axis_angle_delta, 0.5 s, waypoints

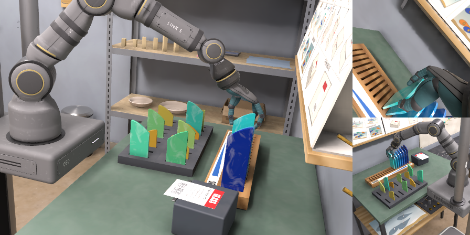R 589 181 154, 1 -1 -100, 99 14 1, 42, tips 13 11 105, 18 58 104, 3 74 106. Base. Camera 652 -805 498, -23 91 -34, 96 27 8

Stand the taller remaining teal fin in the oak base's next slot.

position: 0.6 -0.4 -0.3; rotation: 0.11 -0.99 -0.05 0.2; gripper: 2.7; thumb: -0.1 1.5 -0.2; index: 0.0 0.1 0.0; middle: 0.1 -1.4 -0.2
base: 0.0 0.0 0.0
